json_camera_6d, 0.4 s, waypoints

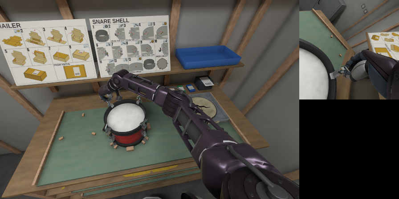R -229 -1 672, -6 49 87, -100 -5 -5, 4, tips 13 31 104, 20 47 105, 5 47 105, -9 36 47, -18 35 43. Base. Head -22 46. Camera 707, 0 -69 -72
{"arm": {"position": [-0.229, -0.001, 0.672], "rotation": [-0.020, 0.871, -0.491, -0.998, -0.049, -0.045], "gripper": 0.004, "thumb": [0.013, 0.031, 0.104], "index": [0.020, 0.047, 0.105], "middle": [0.005, 0.047, 0.105], "ring": [-0.009, 0.036, 0.047], "little": [-0.018, 0.035, 0.043]}, "base": [0.000, 0.000, 0.000], "head": [-0.384, 0.801]}

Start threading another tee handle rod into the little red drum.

{"arm": {"position": [-0.230, 0.001, 0.673], "rotation": [-0.014, 0.880, -0.475, -0.999, -0.032, -0.030], "gripper": 0.000, "thumb": [0.014, 0.039, 0.101], "index": [0.019, 0.042, 0.104], "middle": [0.005, 0.043, 0.103], "ring": [-0.009, 0.036, 0.046], "little": [-0.018, 0.034, 0.043]}, "base": [0.000, 0.000, 0.001], "head": [-0.382, 0.800]}
